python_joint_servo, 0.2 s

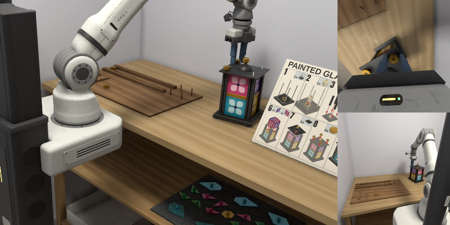R joints 18 37 75 0 68 -95, 659 -191 204, 0 0 -100, 97 -23 0, 33. Torso joints 508. Base. Camera -669 -1005 626, 70 60 -39, 67 -74 6
arm.servo_j([0.309, 0.651, 1.312, 0.004, 1.180, -1.651])
arm.gripper.move(0.033)
torso.move(0.508)
base.move(0.000, 0.000, 0.000)

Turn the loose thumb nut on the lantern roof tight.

arm.servo_j([0.309, 0.647, 1.318, 0.007, 1.171, -2.184])
